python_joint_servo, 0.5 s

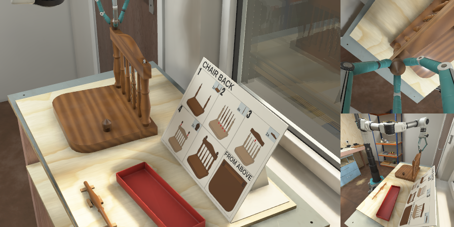R joints 74 57 -65 70 77 -98 -135, 620 -553 297, 0 0 -100, -82 57 0, 25, tips 0 -19 198, 18 10 199, -16 9 199. Torso joints 493. Base. Camera -964 -1198 1018, 81 23 -54, 27 -96 0
arm.servo_j([1.298, 0.994, -1.137, 1.216, 1.348, -1.702, -2.364])
arm.gripper.move(0.025)
arm.move_thumb(0.000, -0.019, 0.198)
arm.move_index(0.018, 0.010, 0.199)
arm.move_middle(-0.016, 0.009, 0.199)
torso.move(0.493)
base.move(0.000, 0.000, 0.000)

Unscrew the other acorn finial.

arm.servo_j([1.302, 1.001, -1.144, 1.225, 1.354, -1.699, -2.806])
arm.gripper.move(0.010)
arm.move_thumb(0.000, 0.000, 0.192)
arm.move_index(-0.006, -0.005, 0.189)
arm.move_middle(0.009, -0.003, 0.189)
